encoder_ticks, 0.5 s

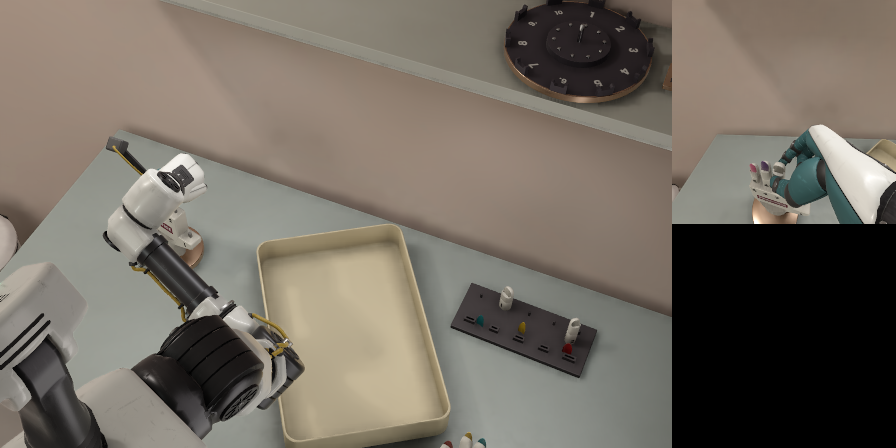R joints 13 26 100 -11 -79 97, 520 -464 1026, 57 4 -82, 9 -100 1, 6, tips 17 30 124, 16 59 126, 7 45 63, -10 43 56, -22 42 51. Torso joints 446. Base. Camera -495 101 2290, 45 -44 -78, -71 -71 -1
2198,2343,3181,1927,1145,3157,6,17,30,124,16,59,126,7,45,63,-10,43,56,-22,42,51,446,0,0,2048

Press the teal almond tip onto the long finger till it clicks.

2163,2394,3231,1960,1044,3121,7,16,31,124,16,62,126,7,44,70,-10,40,61,-21,39,55,446,0,0,2048
